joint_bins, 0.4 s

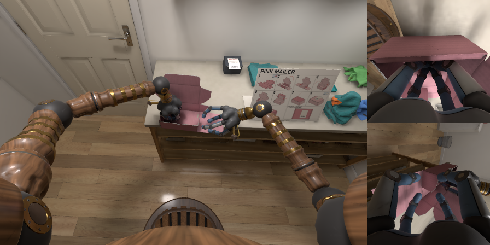R joints 81 37 -98 101 84 -69 -29, 586 -133 891, 10 79 -60, 68 38 63, 66, tips 0 -43 179, 43 0 179, 0 43 179, -42 0 179. L joints 36 62 -102 92 64 -70 -82, 662 53 841, 5 -17 -98, 80 60 -7, 0, tips 0 10 178, 7 -2 178, -3 -10 179, -10 1 180. Torso joints 448. Base. Head 0 58. Camera 102 -1 1678, 53 0 -85, 0 -100 0

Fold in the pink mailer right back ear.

103 149 138 117 118 128 68 86 128 128 128 128 128 128 128 128 128 128 128 128 128 128 128 128 128 128 128 0 128 128 128 128 128 128 128 128 128 128 128 128 129 128 128 128 128 128
